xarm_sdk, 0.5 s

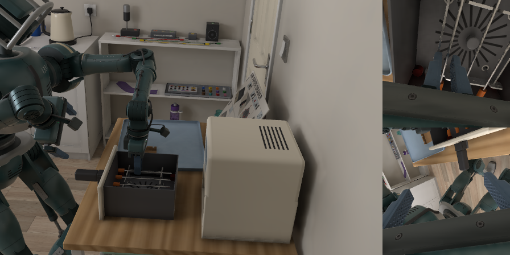R 410 -171 1078, -14 70 -70, 27 -66 -70, 110. L 482 63 864, 0 0 -100, 40 -92 0, 14. Base. Camera 1090 -910 1587, -36 82 -44, 90 43 5
right.set_servo_cartesian([410.0, -170.9, 1077.9, -135.1, -5.6, 16.6])
right.set_gripper_position(850)
left.set_servo_cartesian([481.7, 62.7, 864.4, -179.9, 0.2, 23.4])
left.set_gripper_position(112)
base.move(0.0, 0.0, 0.0)

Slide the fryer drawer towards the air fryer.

right.set_servo_cartesian([450.9, -130.2, 1004.1, -154.0, -17.1, 17.4])
right.set_gripper_position(390)
left.set_servo_cartesian([472.6, 66.8, 906.2, -180.9, 3.9, 45.3])
left.set_gripper_position(245)
